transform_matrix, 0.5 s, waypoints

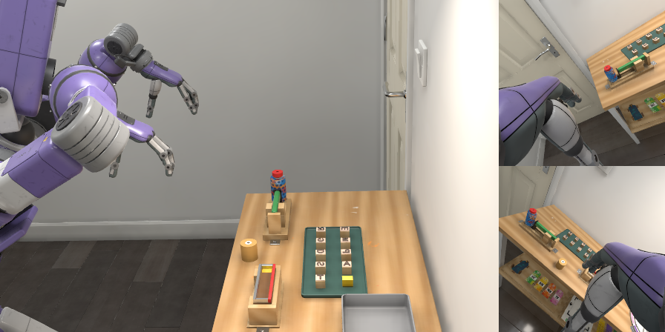R 350 -17 256, 0 0 -100, 100 0 0, 96, tips 15 -12 123, 21 106 124, 4 106 125, -13 107 122. L 394 368 253, 1 0 -100, -100 0 -1, 96, tips 15 12 123, 21 -106 124, 4 -106 125, -13 -107 122. Base. Camera 547 -1320 796, 2 92 -39, 100 -5 -8
right matrix: 0.001 1.000 0.004 0.350 1.000 -0.001 0.001 -0.017 0.001 0.004 -1.000 0.256; gripper: 0.096; thumb: 0.015 -0.012 0.123; index: 0.021 0.106 0.124; middle: 0.004 0.106 0.125; ring: -0.013 0.107 0.122
left matrix: 0.000 -1.000 0.005 0.394 -1.000 0.000 0.001 0.368 -0.001 -0.005 -1.000 0.253; gripper: 0.096; thumb: 0.015 0.012 0.123; index: 0.021 -0.106 0.124; middle: 0.004 -0.106 0.125; ring: -0.013 -0.107 0.122
base: 0.000 0.000 0.000

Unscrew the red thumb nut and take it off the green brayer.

right matrix: 0.001 1.000 0.004 0.355 1.000 -0.001 0.001 -0.016 0.001 0.004 -1.000 0.255
left matrix: 0.000 -1.000 0.005 0.399 -1.000 0.000 0.001 0.369 -0.001 -0.005 -1.000 0.251
base: 0.099 0.026 -0.119
